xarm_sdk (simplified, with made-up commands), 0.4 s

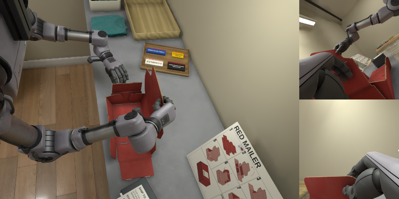R 522 -33 274, 9 87 -49, 95 7 30, 0, tips 15 42 124, 21 55 126, 5 51 125, -11 47 122, -28 46 109. L 371 200 110, 27 -66 -70, -26 65 -71, 52, tips 15 -14 124, 23 -80 125, 5 -81 125, -14 -81 122, -35 -81 110. Base. Camera 295 -524 986, 21 56 -80, 98 -18 12
right.set_servo_cartesian([521.6, -32.8, 274.0, 148.2, -54.8, 121.1])
right.set_gripper_position(0)
right.move_thumb(15.1, 41.5, 124.0)
right.move_index(21.1, 54.8, 125.8)
right.move_middle(5.0, 50.6, 125.4)
right.move_ring(-10.8, 47.2, 121.7)
right.move_little(-27.8, 45.8, 108.7)
left.set_servo_cartesian([370.6, 200.4, 110.5, -134.5, 0.2, -158.2])
left.set_gripper_position(457)
left.move_thumb(14.8, -13.5, 124.5)
left.move_index(23.5, -79.6, 125.3)
left.move_middle(5.0, -80.6, 125.0)
left.move_ring(-13.8, -81.2, 122.0)
left.move_little(-35.1, -80.7, 109.6)
base.move(0.0, 0.0, 0.0)

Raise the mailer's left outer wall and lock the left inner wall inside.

right.set_servo_cartesian([506.5, -32.8, 268.3, 145.0, -53.2, 124.0])
right.move_thumb(15.0, 74.3, 106.1)
right.move_index(19.1, 28.8, 111.8)
right.move_middle(5.0, 37.0, 117.8)
right.move_ring(-10.7, 43.8, 120.0)
right.move_little(-28.0, 45.6, 108.7)
left.set_servo_cartesian([363.6, 182.0, 114.7, -135.6, 0.3, -153.2])
left.set_gripper_position(461)
left.move_thumb(14.9, -13.3, 124.5)
left.move_index(23.6, -79.8, 125.3)
left.move_middle(5.0, -80.8, 125.0)
left.move_ring(-14.3, -80.9, 122.0)
left.move_little(-34.9, -80.6, 109.6)
base.move(0.0, 0.1, 0.0)
